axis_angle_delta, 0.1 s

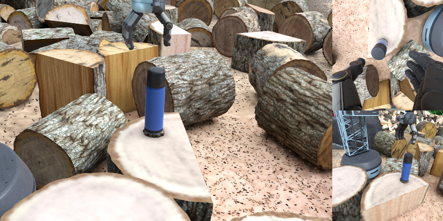R 744 -18 691, 1 0 -100, -98 21 -1, 115, tips 0 -74 176, 30 64 178, 0 64 178, -30 65 179. Camera 187 -1150 1026, 45 78 -43, 88 -47 6

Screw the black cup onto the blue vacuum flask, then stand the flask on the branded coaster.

position: -1.7 0.1 1.0; rotation: -0.02 1.00 -0.02 0.5; gripper: 13.2; thumb: 0.0 -0.9 0.0; index: 0.0 0.8 0.0; middle: 0.0 0.9 0.0; ring: 0.0 0.8 0.0
